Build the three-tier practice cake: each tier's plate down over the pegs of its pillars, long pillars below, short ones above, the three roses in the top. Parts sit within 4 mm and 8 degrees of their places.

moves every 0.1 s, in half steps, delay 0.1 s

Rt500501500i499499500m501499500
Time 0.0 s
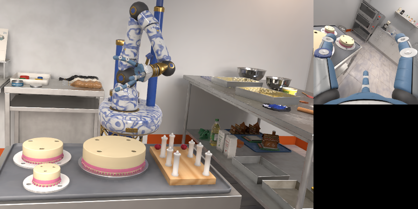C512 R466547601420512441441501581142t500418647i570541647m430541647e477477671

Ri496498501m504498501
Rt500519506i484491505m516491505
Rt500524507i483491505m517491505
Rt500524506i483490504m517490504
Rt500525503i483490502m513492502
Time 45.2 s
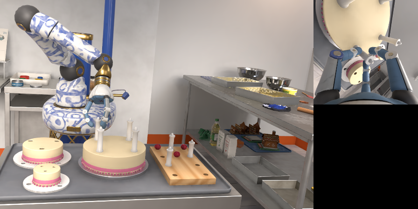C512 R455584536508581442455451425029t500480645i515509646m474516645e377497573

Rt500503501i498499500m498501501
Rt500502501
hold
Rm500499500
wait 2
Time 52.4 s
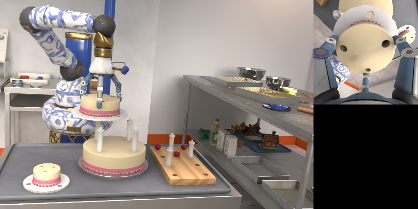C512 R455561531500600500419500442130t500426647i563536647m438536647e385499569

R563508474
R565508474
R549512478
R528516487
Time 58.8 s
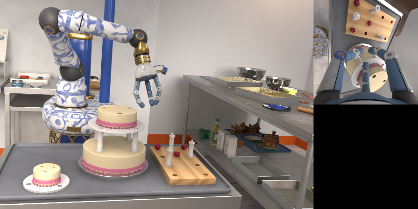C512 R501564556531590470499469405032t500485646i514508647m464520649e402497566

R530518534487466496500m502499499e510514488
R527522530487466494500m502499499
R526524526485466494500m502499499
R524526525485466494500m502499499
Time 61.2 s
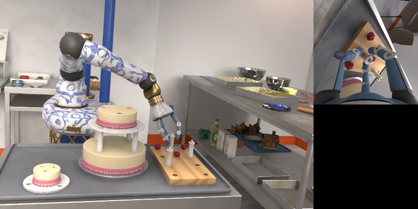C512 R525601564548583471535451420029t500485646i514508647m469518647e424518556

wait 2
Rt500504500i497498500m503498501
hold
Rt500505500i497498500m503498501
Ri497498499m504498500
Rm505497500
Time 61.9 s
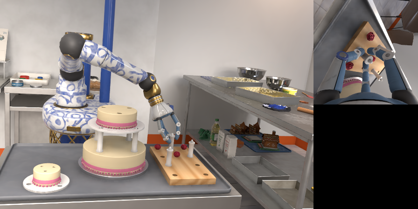C512 R525601564548583471535451420022t500489647i511506647m471516648e424518556

Ri498499500m505497500
Ri499500500m505497499
Rm505497499
Rm505497499
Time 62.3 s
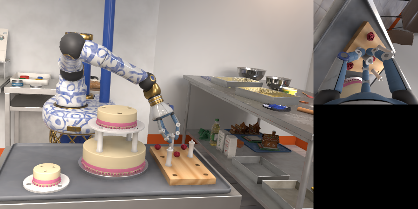C512 R525601564548583471535451420015t500490647i509505647m477513647e424518556

Rm505497499
Rm505497499
Rm506497498
R498496500i499501500m507496498
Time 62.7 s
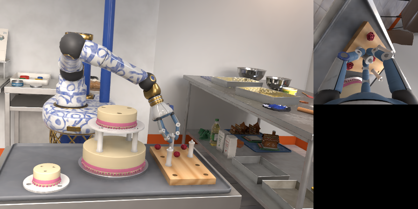C512 R525601564548583471535451420014t500490647i509505647m479512648e424518556

R500476500i498501500m507496497
R500448498i497501500
R493422493e474456516
R486402488e460452518
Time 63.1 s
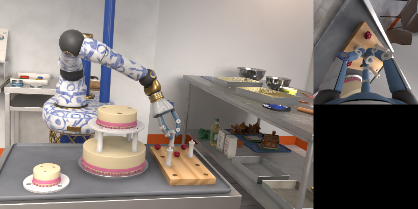C512 R524593564548582471535451420014t500490647i509505647m480512647e421512558

R476398475500504502500e452454520
R466404463500510502500e448458520
R456416452500516500500e444464519
R447426444500520502500
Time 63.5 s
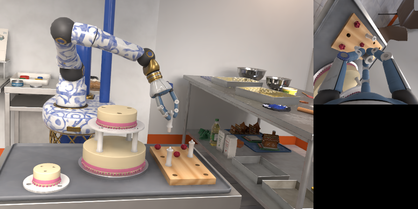C512 R519574559547583469533452419013t500490647i509505647m480512647e413504562

R440436437500520502500
R437442433500520502500
R435446431500522502500
R437446431500522502500
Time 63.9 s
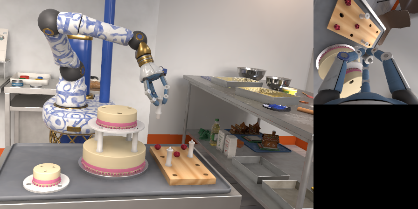C512 R506559545541583463521452415013t500490647i509505647m480512647e400499566

R437446431500520502500
R435446431500520502500e461496512
R435448431500522502500
R434454429500524502500
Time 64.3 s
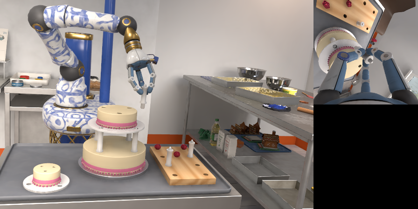C512 R490546529533584458506453412013t500490647i509505647m480512647e388496570

R434474429500522502500
R439498435500520502500
R461526457
R483540482498504500500
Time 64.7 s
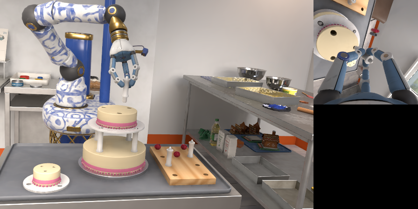C512 R476542514526585454493454411013t500490647i509505647m480512647e383497570

R495528497
hold
hold
hold
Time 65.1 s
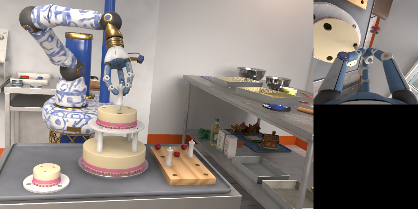C512 R474547513525585453492453412013t500490647i509505647m480512647e383498570

hold
R500504500499500496500
R500510500499500494500
R500510500499500494500
R500510500
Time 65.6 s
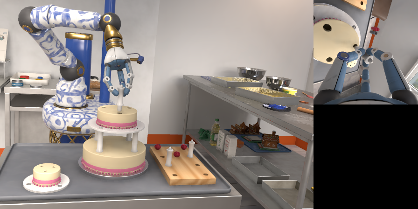C512 R475549513528584453491453412013t500490647i509505647m480512647e381499570

R500510500
R500512500
R500516500
R500518500
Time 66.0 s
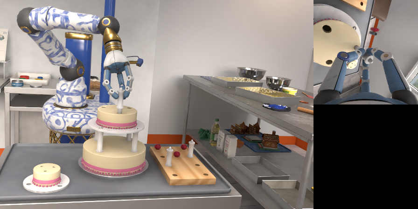C512 R475551513529583453491453412013t500490647i509505647m480512647e381500570

R500516500
R500516500
hold
hold
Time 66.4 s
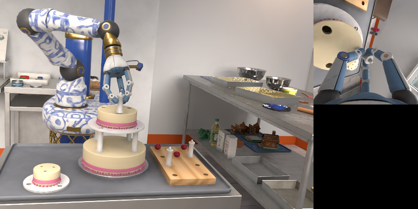C512 R475555513529583453491453412013t500490647i509505647m480512647e380500569

hold
Rt500496499i503502500m497502499
hold
Rt500496499i503502500m497502499
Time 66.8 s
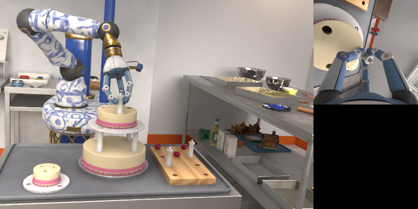C512 R475555513528583453491453412018t500487646i511506647m478513646e380500569

Rt500496500i503502500m496502500
Rt500498501m495503501
Rm495503501
Ri500500499m495503500
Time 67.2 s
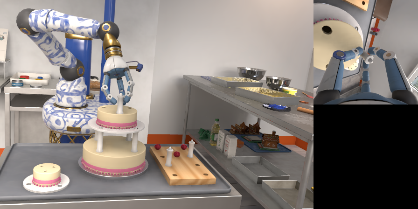C512 R475555513528583453491453412025t500484646i513507647m474515647e380500569

Rt500501500m496502500
hold
hold
R501494508
R502484516e501496504
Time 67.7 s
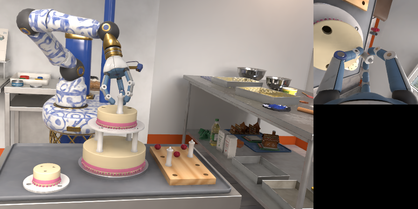C512 R475555513528583453491453412028t500485647i513507646m470517647e380500569

R495464523e494488511
R492454526e491482518
R517472534500496500500e507484509
R551502541498490500500e530494495
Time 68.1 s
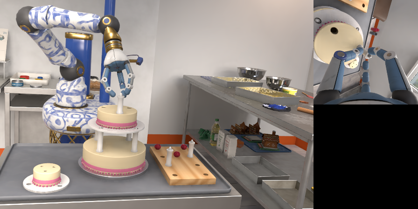C512 R474548517528583452490453412028t500485647i513507646m470517647e379498572

R570530546498484500500
R574546547498480500500
R574552547498480498500
R574556549498480498500
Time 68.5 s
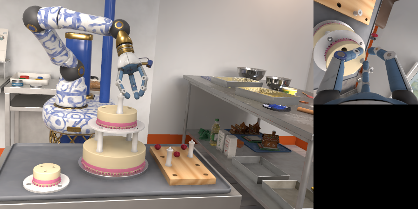C512 R490555528534582455502451413028t500485647i513507646m470517647e390498568

R574556547500480498500e554522471
R574556547500480498500e558526471
R574558547498482498500e563526476
R574556547498482498500e566528480
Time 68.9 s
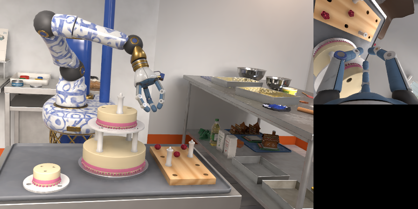C512 R507567538541582459514450414028t500485647i513507646m470517647e403503562

R574556547498482498500e566530482
R574556547498480498500e568534483
R574556543498480498500e567538486
R569556540500480498500e563542488
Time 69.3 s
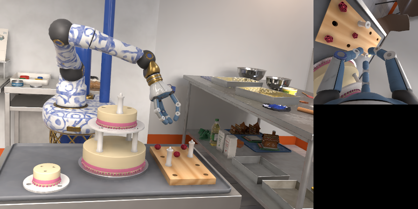C512 R522578547546581463524449418028t500485647i513507646m470517647e415508559

R555546528500488498500e552536494
R537534515500496498500
R519518505
hold
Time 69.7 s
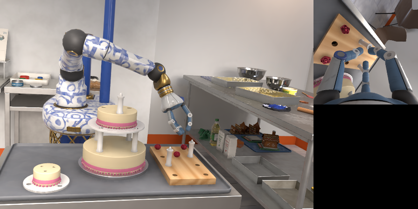C512 R534589554550580467531448420028t500485647i513507646m470517647e427516558

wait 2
R500498500
hold
R500498500
R500498500
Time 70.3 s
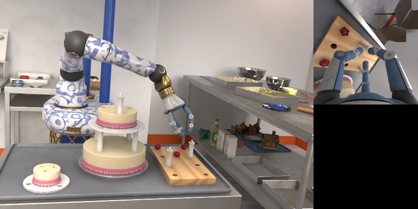C512 R535589554550580467531448420028t500485647i513507646m470517647e428516558

R500498500
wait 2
R511514494
R522528488
R526534486
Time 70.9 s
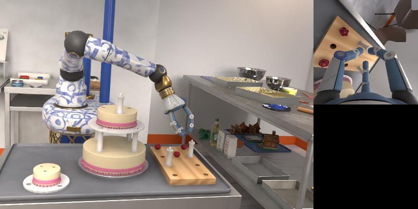C512 R536590553550580467531448420028t500485647i513507646m470517647e429517558

R520534487
R517528489
R515524490
R508518489
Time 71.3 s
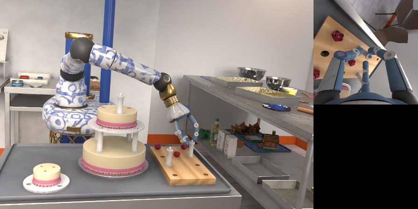C512 R541598550550580468531448420028t500485647i513507646m470517647e434523557

R504516487e501518494
R502508490
hold
R498500500
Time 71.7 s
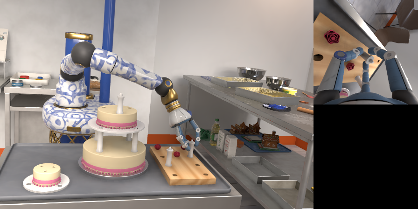C512 R542601548550580467531448420028t500485647i513507646m470517647e435525557

hold
Rt500504500i497498500m504498500
Rm503498501
Rt500505500i497498500m503498501
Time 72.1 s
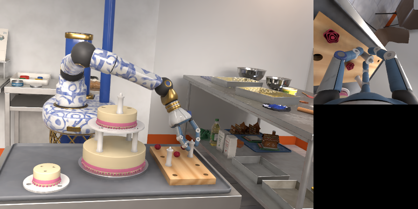C512 R542601548550580467531448420026t500485647i512507646m470517647e435525556

Ri497499500m504498501
Ri498499500m504498500
Rm505497500
Rm505497499
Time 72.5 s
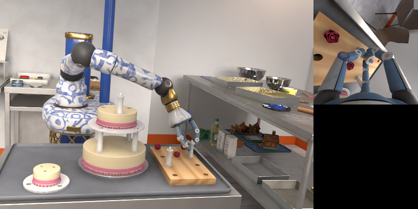C512 R542601548550580467531448420017t500490647i509505647m475514648e435525556

Rm505497499
Rm506497499
Rm506497498
Ri499501500m507497498
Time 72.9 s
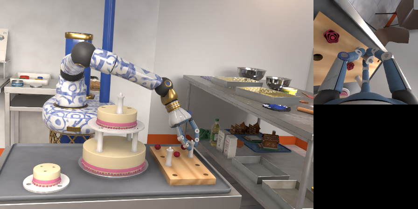C512 R542601548550580467531448420014t500490647i509504647m479512648e435525556

Rt500500499i498501500m507496497
Ri498502500
R500496500i497502499m507496497
R500478500i496502499
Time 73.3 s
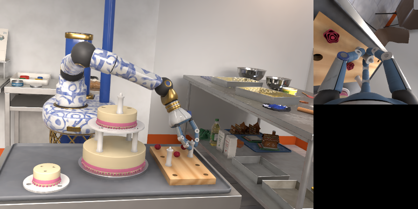C512 R542601548550580467531448420014t500489646i510505647m480512647e435525556

R496456499
R471440494500502500500
R444432489500508500500e441454501
R429430485502512500500e432452503
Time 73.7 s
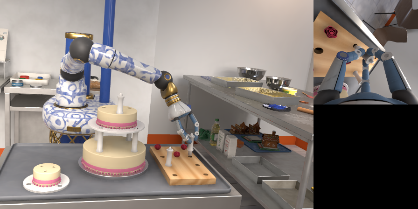C512 R540593547550580467531448420014t500489646i509506647m480511647e431520557

R425432483502514502500e431450509
R425432483502514502500
R425432483502514502500
R424432481502514502500
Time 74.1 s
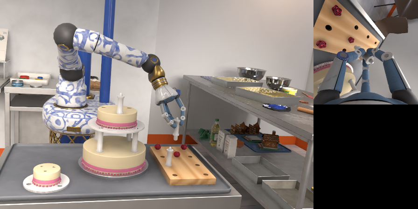C512 R523578544547581463523449417014t500489646i509506647m480511647e416509559

R424432481502514502500e431462523
R425432483500514502500e431468525
R425432483500514502500
R425432483502514502500
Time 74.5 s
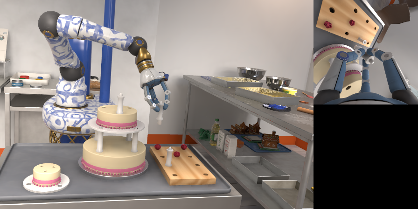C512 R505561540542581459513450415014t500489646i509506647m480511647e397498566

R424434481502514502500
R422438480502516502500
R424448481502516502500
R441478487500510502500
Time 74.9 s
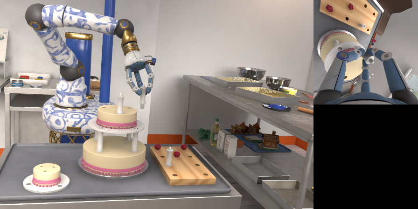C512 R488547536536582456504451413014t500489646i509506647m480511647e383494574

R464506491
R483512495
hold
hold
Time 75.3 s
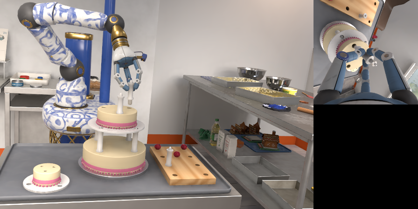C512 R481547535535582455502451413014t500489646i509506647m480511647e379495575

hold
R500502500498502500500
R502506502496502501500
R502508502494500501500
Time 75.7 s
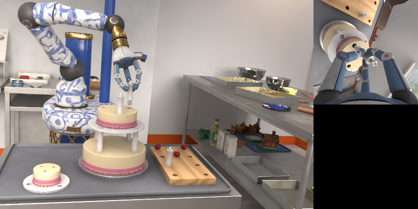C512 R481548535534582454501450413014t500489646i509506647m480511647e379494575

R502508502494500501500
R500508502
R500508500
R500510500
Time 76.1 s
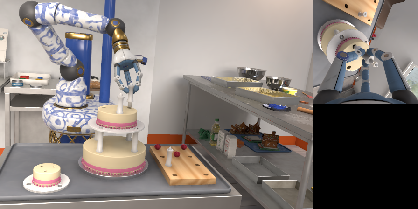C512 R481550535534581451502448415014t500489646i509506647m480511647e380493576

R500514502e501508492
R500516502
R500516500
R500518500
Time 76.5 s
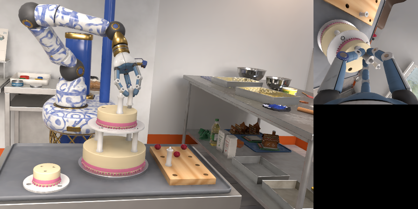C512 R481553535534581451502448415014t500489646i509506647m480511647e380495574

R500516500
R500510500
hold
hold
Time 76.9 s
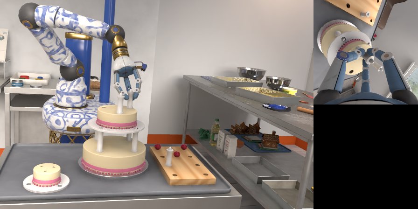C512 R482555535534581451502448415014t500490646i509506647m480512647e380495574

hold
Rt500496499i503502500m497502499
hold
Rt500496499i503502500
Rt500498501i503502500m496502500
Ri502500500m495503501
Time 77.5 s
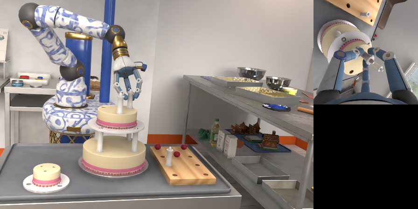C512 R482556535534581451502448415021t500485645i512508647m477513646e380495574

Rm495503500
Rm495503501
Rm496502500
hold
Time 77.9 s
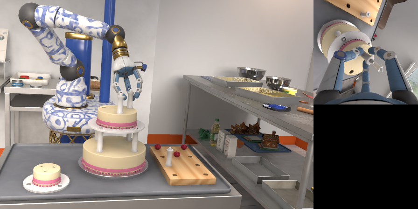C512 R482555535534581451502448415027t500485646i514508647m471517647e380495574

Rm498501500
hold
hold
R501492508
R500484516
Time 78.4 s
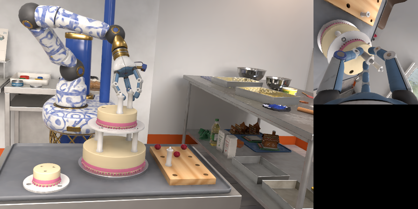C512 R482555535534581451502448415028t500485646i514508647m469518647e380495574

R491466522
R487448522
R502428514
R526416500500498502500
